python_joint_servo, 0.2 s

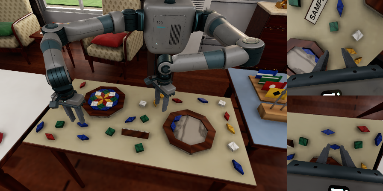R joints 91 61 -96 89 -89 85 -138, 623 -468 71, 0 0 -100, -24 -97 0, 40. L joints 93 10 -99 103 -89 81 36, 515 -55 65, -1 0 -100, -84 -54 0, 51. Torso joints 645. Base. Camera 1112 -145 695, -73 0 -68, -1 100 1
right.servo_j([1.590, 1.060, -1.676, 1.553, -1.558, 1.482, -2.406])
right.gripper.move(0.040)
left.servo_j([1.626, 0.170, -1.732, 1.800, -1.550, 1.411, 0.627])
left.gripper.move(0.051)
torso.move(0.645)
base.move(0.000, 0.000, 0.000)

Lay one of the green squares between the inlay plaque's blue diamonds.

right.servo_j([1.587, 1.116, -1.673, 1.416, -1.556, 1.481, -2.520])
left.servo_j([1.615, 0.097, -1.728, 1.687, -1.548, 1.411, 0.589])
